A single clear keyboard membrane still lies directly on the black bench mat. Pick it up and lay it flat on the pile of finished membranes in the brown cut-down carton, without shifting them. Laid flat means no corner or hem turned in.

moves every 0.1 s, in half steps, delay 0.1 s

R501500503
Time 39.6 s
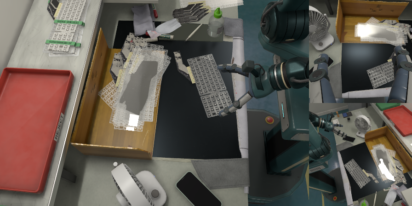C563 R533645331424563514510490599106t500437622i510562623m490562623e574568363

Rt500497499i500503499m500503499
Rt500489494i500512494m500512494
R502498501t500479486i500522486m500522486
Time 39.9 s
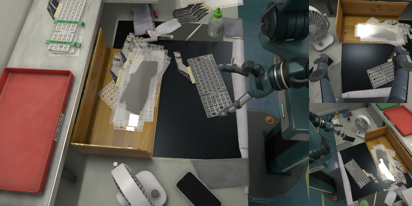C563 R533645331424563514510490599106t500433621i510565622m490565622e574568363

Rt500475480i500527480m500527480
Rt500479482i500522482m500522482
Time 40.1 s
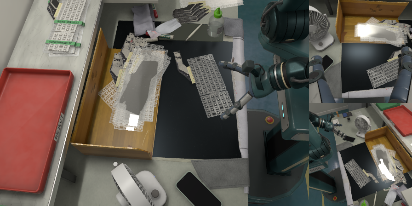C563 R533645331424563514510490599106t500419611i510581613m490581613e574568363

hold
hold
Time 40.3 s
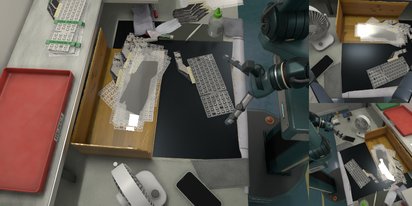C563 R533645331424563514510490599106t500409602i510592603m490592603e574568363

hold
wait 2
R498502504498502499500
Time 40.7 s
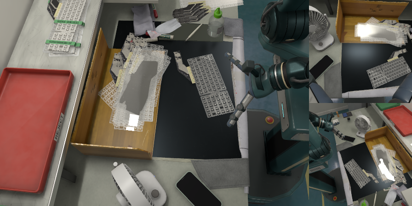C563 R533645331424563514510490599106t500407600i510593601m490593601e574568363

R496504505496506498500
R493508506496510498500
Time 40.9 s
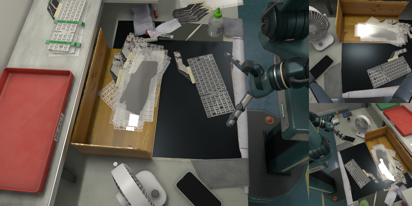C563 R532645332424564515512491599106t500407600i510593601m490593601e574568363

R490512508494512499500
R488514512492516499500
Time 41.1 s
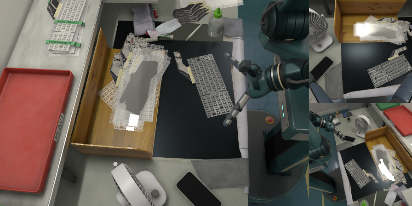C563 R531647332425564517516493598106t500407600i510593601m490593601e574568361

R484518515490520498500
R484522517486524496500
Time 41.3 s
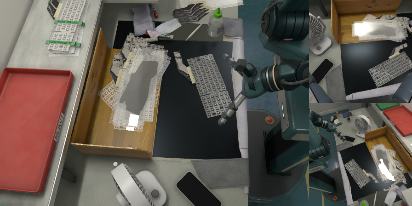C563 R530649334427566520523496597106t500407600i510593601m490593601e573568360

R480524520485530495500
R479526523485534495500e481502478
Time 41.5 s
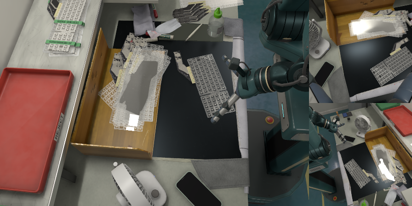C563 R527652336431568524534501594106t500407600i510593601m490593601e572569358

R479530528485536495500e478502477
R478534529482540496500e477504479
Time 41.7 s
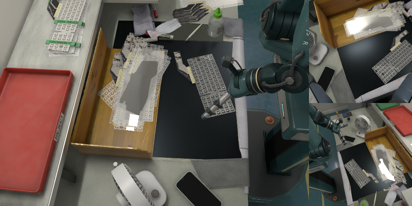C563 R525655339436571529547506588106t500407600i510593601m490593601e570569356

R477538536479544497500e474506480
R480540539479548497500e472508481
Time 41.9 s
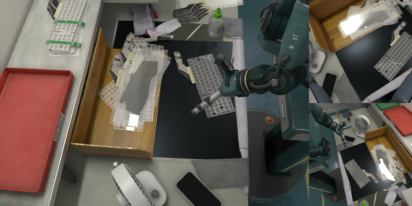C563 R522659342442574534561511579106t500407600i510593601m490593601e567570353

R484540545477552496500e464508482
R485544548477556498500
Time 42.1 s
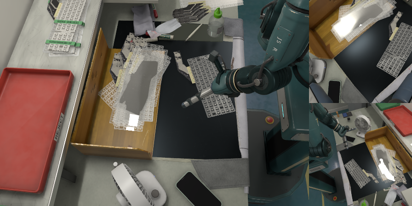C563 R521664347450578538575516564106t500407600i510593601m490593601e563570351

R488546550475560497500
R493546554475566497500e451512496
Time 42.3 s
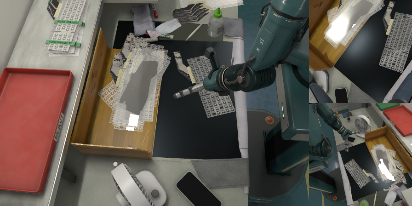C563 R519669352460582541587520544106t500407600i510593601m490593601e559572350

R499548556474570499500e446512498
R505550553475572502500e446516504
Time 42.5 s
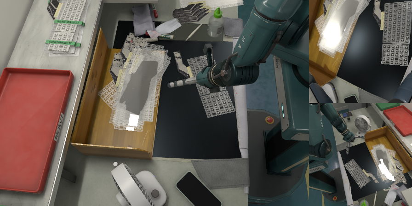C563 R519675358472586542596523517106t500407600i510593601m490593601e553573350

R511550553475576502500e445518515
R517548554475580502500e444518523
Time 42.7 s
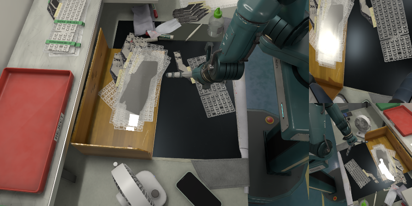C563 R520680364483590540596524487106t500407600i510593601m490593601e547575351

R523548552475582502500e447520535
R526546545475584502500e448522542
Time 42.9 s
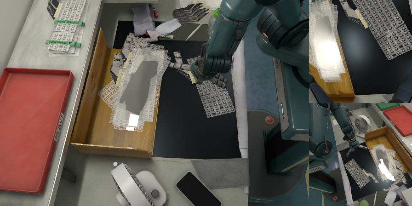C563 R522686369494593535587522456106t500407600i510593601m490593601e541578355

R530546540477588503500e450524548
R534544535477592503500e455526556
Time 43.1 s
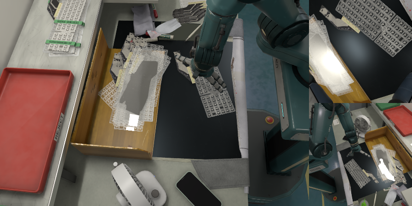C563 R525691373504596527568517429106t500407600i510593601m490593601e535580360

R535540529477594503500e466526566
R536538523477594503500e471528573
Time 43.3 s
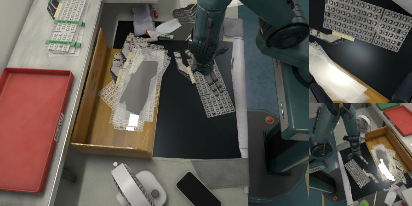C563 R529696376511598516538510408106t500407600i510593601m490593601e531583367

R534536518477594503500
R533532509478596501500
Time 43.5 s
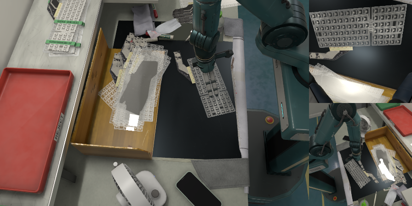C563 R533700378513599503504502400106t500407600i510593601m490593601e529586375

R531528505478596501500
R526524501478596501500
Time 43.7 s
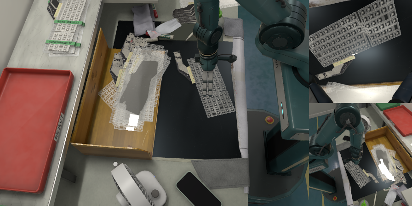C563 R536703378511599490468494406106t500407600i510593601m490593601e528590384

R521522498478594501500
R516518498476594500500
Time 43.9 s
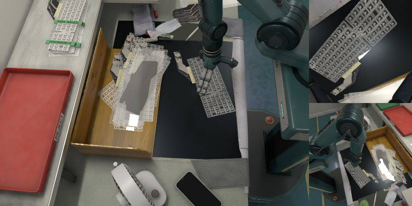C563 R538706377506598479437487424106t500407600i510593601m490593601e530593393

R512514497476592500500e540532575
R508510497476588500500e550532569
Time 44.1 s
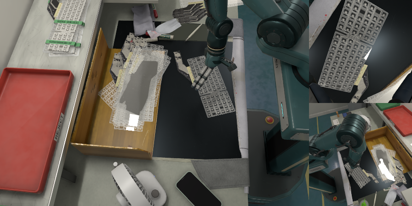C563 R539707377496595469415481452106t500407600i510593601m490593601e534596401

R502508495475586502500e555532562
R498504499475584502500e556532556
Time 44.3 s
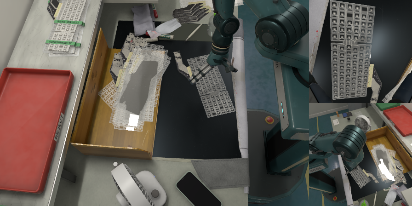C563 R538708376485592464404478483106t500407600i510593601m490593601e540600408

R497502501475580502500
R496500505477576503500e561528539
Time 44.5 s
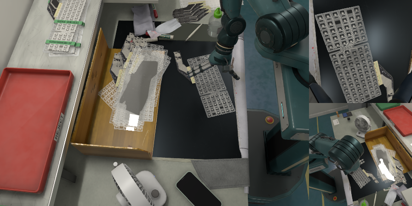C563 R538708376473588462404477515106t500407600i510593601m490593601e546603413

R495500506477570503500
R494496508478566505500e562526528
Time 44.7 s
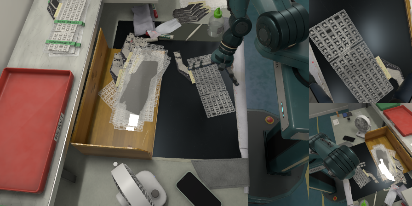C563 R537708377462585463412479542106t500407600i510593601m490593601e552606417

R495496511478562505500e565524521
R495496511480556506500e559522516
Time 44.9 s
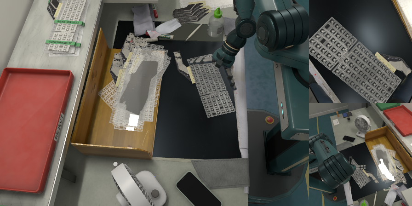C563 R536708379452581466425482564106t500407600i510593601m490593601e559609419

R495494511482550505500e550524512
R497494512484546506500e548518506
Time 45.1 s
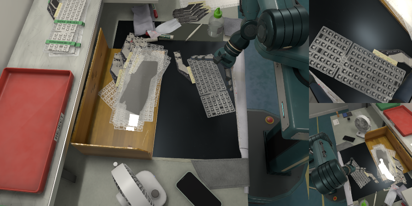C563 R535707380444578471439485578106t500407600i510593601m490593601e565611420

R497494512484540506500e542516504
R498496510487534505500e534514502
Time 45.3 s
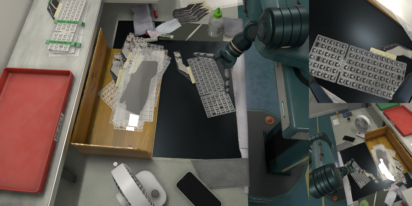C563 R534707382438575476452489587106t500407600i510593601m490593601e569613421

R498494510489530506500e533512500
R499496508491524505500
